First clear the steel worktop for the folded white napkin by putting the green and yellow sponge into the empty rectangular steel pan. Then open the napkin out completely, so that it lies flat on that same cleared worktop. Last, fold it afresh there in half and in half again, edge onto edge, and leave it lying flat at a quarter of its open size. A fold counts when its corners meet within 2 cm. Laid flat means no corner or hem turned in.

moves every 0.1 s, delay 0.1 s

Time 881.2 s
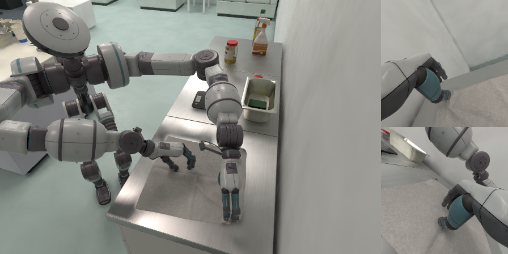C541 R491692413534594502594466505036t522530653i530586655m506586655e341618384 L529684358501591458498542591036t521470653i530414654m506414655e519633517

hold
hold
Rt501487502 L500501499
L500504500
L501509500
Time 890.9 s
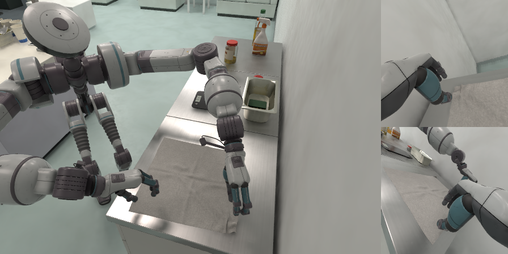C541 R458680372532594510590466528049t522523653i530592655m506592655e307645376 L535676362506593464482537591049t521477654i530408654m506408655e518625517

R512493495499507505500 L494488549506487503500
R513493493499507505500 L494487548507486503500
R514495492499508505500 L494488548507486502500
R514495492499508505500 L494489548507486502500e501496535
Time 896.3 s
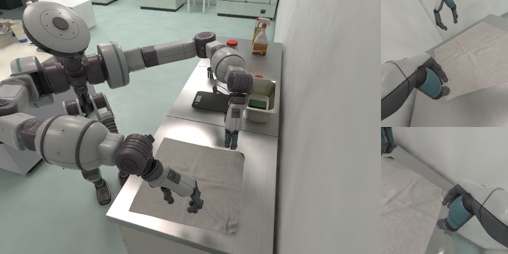C541 R491671359500600500597500476049t522523654i530592655m506592655e355613390 L540681435500600500514500599014t522459654i529425654m506425655e520630570

L511504493500518500500
L511504493500518499500
L511504493500518499500
L511504493500518500500
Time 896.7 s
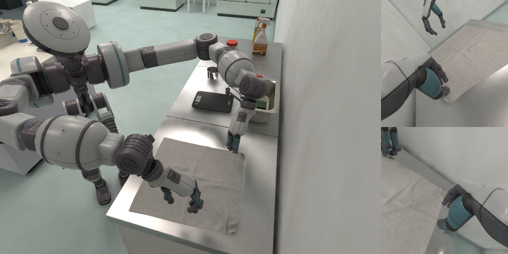C541 R491671359500600500597500476049t522523654i530592655m506592655e355613390 L545682432500600500541500591014t522459654i529425654m506425655e522628560

L511504493501518500500
L511505492501518500500
L511505492500518499500
L510504493500516499500
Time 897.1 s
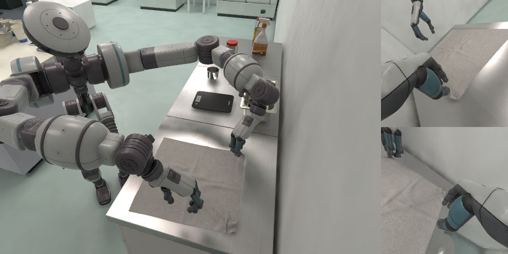C541 R491671359500600500597500476049t522523654i530592655m506592655e355613390 L550684429499600500564501577014t522459654i529425654m506425655e522627547

L506502496500510500500
hold
hold
hold
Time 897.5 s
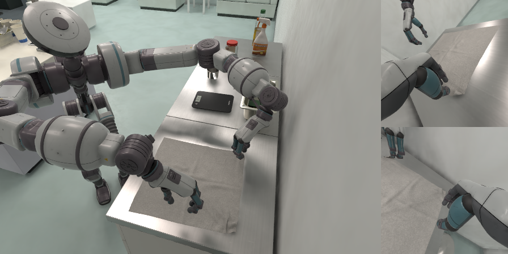C541 R491671358500600500597500476049t522523654i530592655m506592655e355613390 L552685427499600499575501566014t522459654i529425654m506425655e522628538

hold
hold
hold
L501500501
hold
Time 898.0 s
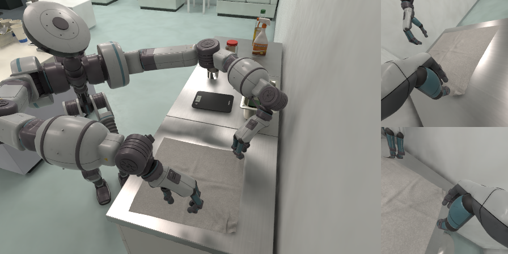C541 R491671358500600500597500476049t522523654i530592655m506592655e355613390 L552685427500600499575501566014t522459654i529425654m506425655e522628538

hold
hold
L490506500500498500500e501506509
L480511500500496500500e502507515
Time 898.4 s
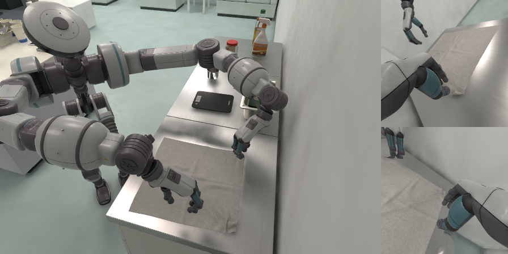C541 R491671359500600500597500476049t522523654i530592655m506592655e355613390 L552685427500600499575501566014t522459654i529425654m506425655e522628538

L479513501500495500500e502506516
L484510499500496500500e500503514
L492513501
L500513501
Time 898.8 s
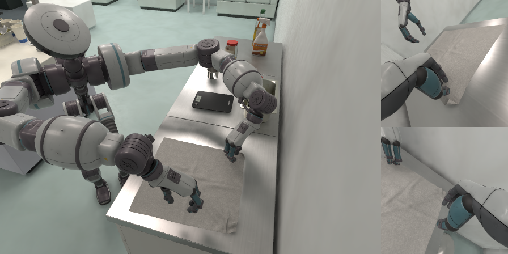C541 R491671359500600500597500476049t522523654i530592655m506592655e355614390 L544691427500600500571500571014t522459654i529425654m506425655e523630545

L506510503
L508507505
L509503506
L511500506
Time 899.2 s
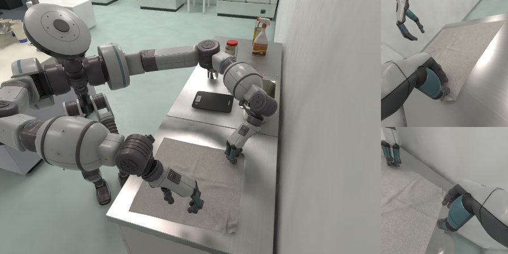C541 R491671359500600500597500476049t522523654i530592655m506592655e355614390 L547695429500600500571500571014t522459654i529425654m506425655e523632545

L512500506
L511501506
L511500507
L511500507
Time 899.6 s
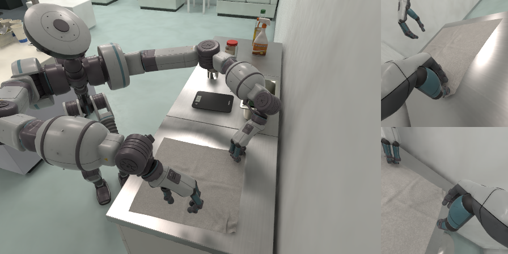C541 R491671358500600500597500476049t522523654i530592655m506592655e355614390 L552695431500600500571500571014t522459654i529425654m506425655e523632545

L511500506
L510500505
hold
L501500501
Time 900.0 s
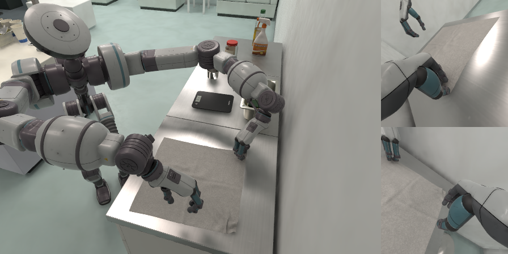C541 R491671359500600500597500476049t522523654i530592655m506592655e355614390 L556694434500600500571500571014t522459654i529425654m506425655e523632545

L500500500
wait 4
L500500499
hold
hold
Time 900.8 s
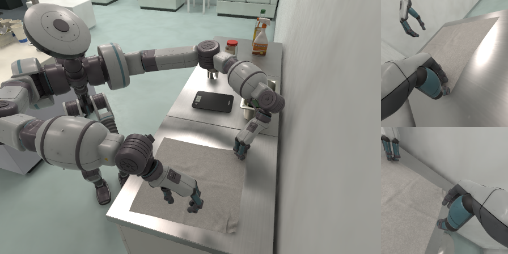C541 R491671359500600500597500476049t522523654i530592655m506592655e355614390 L556694434500600500571500571014t522459654i529425654m506425655e523632545

hold
L502500501
L503500502
L503501502
L503501502
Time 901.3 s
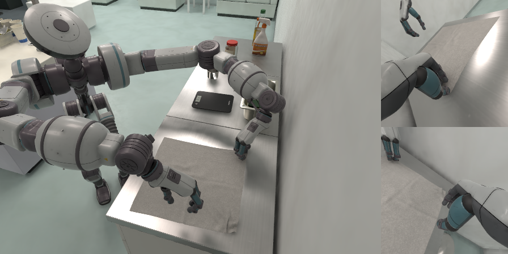C541 R491671359500600500597500476049t522523654i530592655m506592655e355614390 L557694434500600500571500571014t522459654i529425654m506425655e523632545

L502502501
L501503500
L500504500t499501500
L500505500
hold
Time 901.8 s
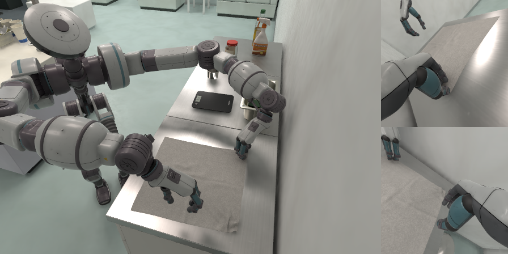C541 R491671359500600500597500476049t522523654i530592655m506592655e355614390 L557695434500600500571500571014t522459653i529425654m506425655e523633545

hold
L500505499t500497500i501503500m500504500
L499505498t500495500i501504500m500506500
L498505498i501504500
L498505498t500493499i500504500m500506499
L498505497t500493499i500504500m500506499
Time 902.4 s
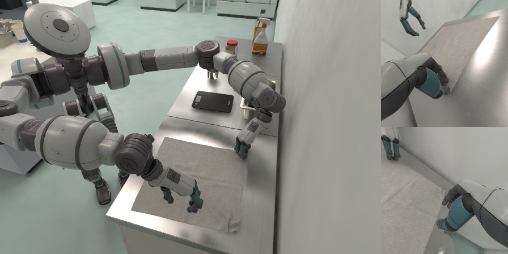C541 R491671359500600500597500476049t522523654i530592655m506592655e355614390 L557695434500600500571500571008t521457654i530428654m506430655e523632545

L498505497i500505500m500505500
Lt500495500i500505500m500504500
Lt500495500i500505500m500505500
Lt500494500i500505500
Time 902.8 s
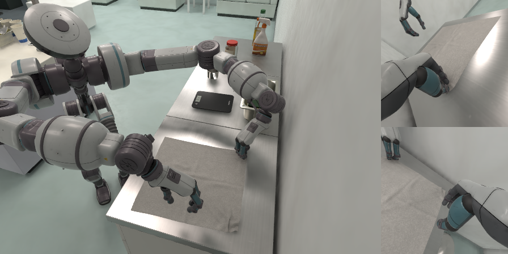C541 R491671359500600500597500476049t522523654i530592655m506592655e355614390 L556695433500600500571500571000t521453654i530433655m506436654e523632544

Lt500493499i500505499
Lt501491497i499506498m500502499
Lt502477491i499514494m501507496
Lt504465484i498522490m501511494
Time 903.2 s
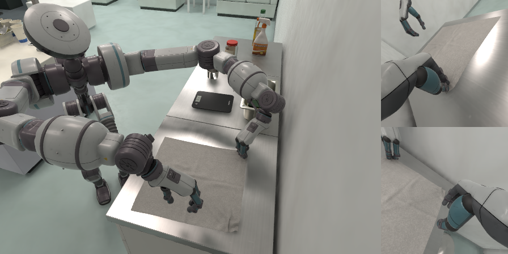C541 R491671359500600500597500476049t522523654i530592655m506592655e355614390 L556695433500600500571500571000t521451654i530437655m506439654e523632544

Lt505463482i498524488m501511494
hold
hold
hold
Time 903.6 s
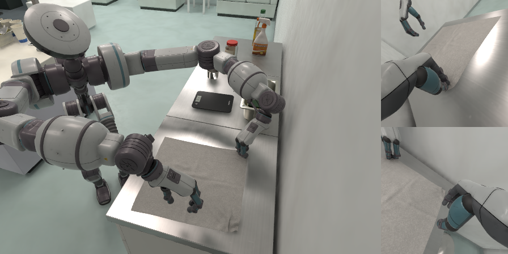C541 R491671359500600500597500476049t522523654i530592655m506592655e355614390 L556695433500600500571500571000t520446653i531437655m505445652e523632544

hold
L501503501t505467484i497523489m502505497
L501503502t504479490i498512494m501499499
L501503503t502505499i500491500m500483502
L502503503t501520501i500480501m499474503
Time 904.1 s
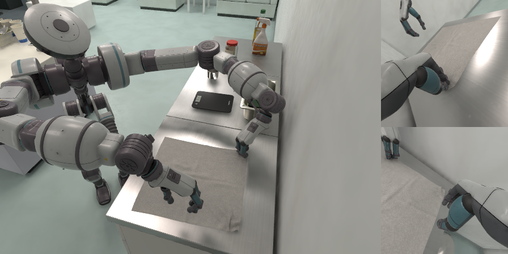C541 R491671359500600500597500476049t522523654i530592655m506592655e355614390 L556695434500600500571500571000t521446652i531436655m506443652e523633545

L502503503t500523502i500480500m500477504
L502502502t500519502i500480500m500484502
L501503502t499512500i498484499m500492500
L501503502t499510500m500494499
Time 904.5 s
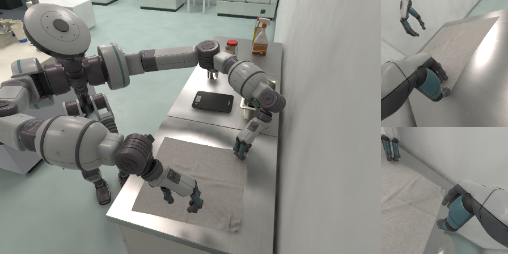C541 R491671359500600500597500476049t522523654i530592655m506592655e355614390 L557695435500600500571500571028t522465653i531414654m506418655e523633545

L502503503i499501500m500495500
L502502503t500507501i501505501m500497500
L502502503t501495500i501500501m500502500
L502503503t502483497i500504499m500506499
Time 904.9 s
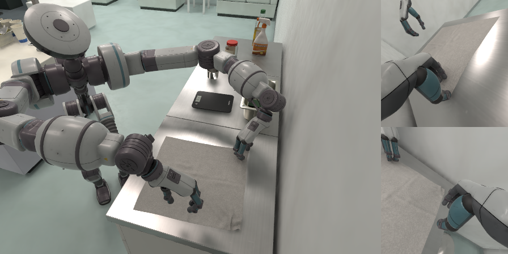C541 R491671359500600500597500476049t522523654i530592655m506592655e355614390 L558695436500600500571500571038t521471653i530412654m506413654e523633546

L502503503t503473493i500509497m500509497
L502501502t502478494i500511497m500507498
L501494501t500492498i500505499
L500485500t499504502i500498501m500501501
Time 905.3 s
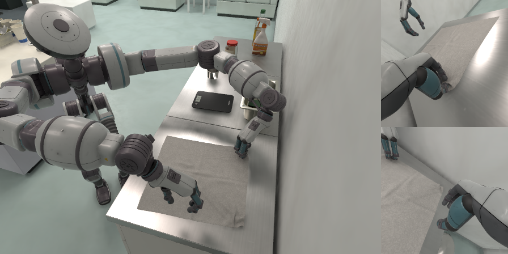C541 R491671359500600500597500476049t522523654i530592655m506592655e355614390 L559695437500600500571500571004t524446647i530421652m506422652e523633547

L500478496t499508504i500496502
L500476492t498522505i500495502m500493502
L500480488m500493502
L501485488i500498501
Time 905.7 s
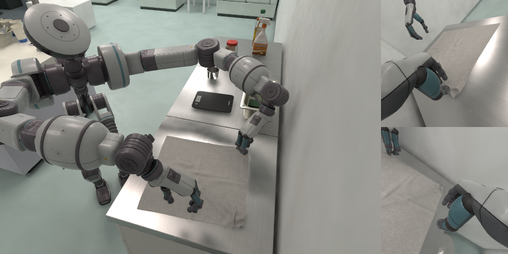C541 R491671359500600500597500476049t522523654i530592655m506592655e355614390 L558686435500600500571500571022t522460652i530416654m506419654e523630545

L501492492
hold
hold
hold
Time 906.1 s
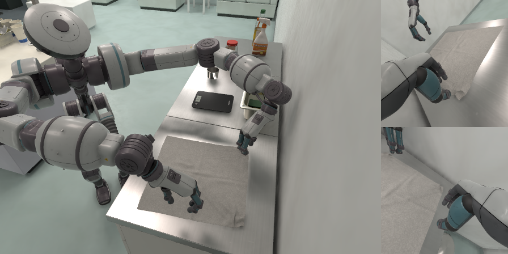C541 R491671359500600500597500476049t522523654i530592655m506592655e355614390 L559683432500600500571500571034t521469653i530415655m506415655e522628541

R501500500 L495498504500492500500t500501500i500499500m500498500
R501501500 L490495509500484500500t500505500i500495500m500495500
R501500502 L488492512499481500500t500507500i500493500m500493500
R501499503 L488491512499481500500
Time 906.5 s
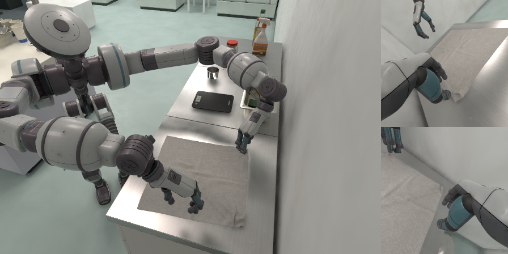C541 R492672359500600500597500476049t522523654i530592655m506592655e355614390 L556682434500600500559500581039t521472653i530412655m506412655e522628548

R502500502 L488493511500481500500
R502502501 L488494510500481500500
R502502501 L488493510499482501500
R502501501 L489493511499482501500
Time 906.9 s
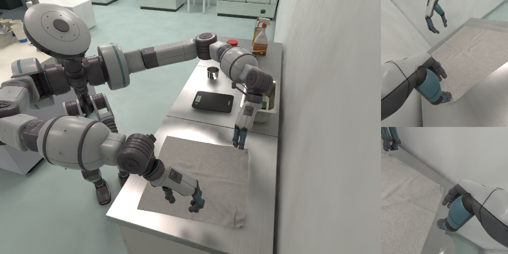C541 R492672359500600500597500476049t522523654i530592655m506592655e356614390 L551678439500600500534500594048t521476653i530408655m506408655e521629564

R503500502 L489493511500482500500
R502500502 L488493510500482500500
R502501501 L488493510500481500500
R502501501 L488494510500481500500
